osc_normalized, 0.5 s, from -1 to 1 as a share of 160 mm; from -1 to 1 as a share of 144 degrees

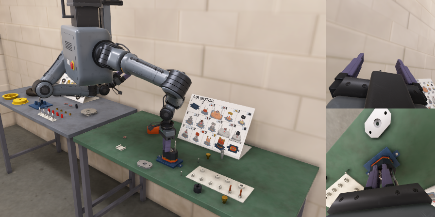R 293 -316 935, 0 0 -100, 14 99 0, 12. L 328 233 1246, 86 0 51, 0 -100 0, 94. Base. Camera -401 -1396 1640, 49 80 -35, 85 -52 2

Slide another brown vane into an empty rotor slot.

[0.013, -0.045, 0.267, 0.000, 0.000, 0.004, 0.65, 0.000, 0.000, 0.000, 0.000, 0.000, 0.000, -1.00, 0.000, 0.000, 0.000]
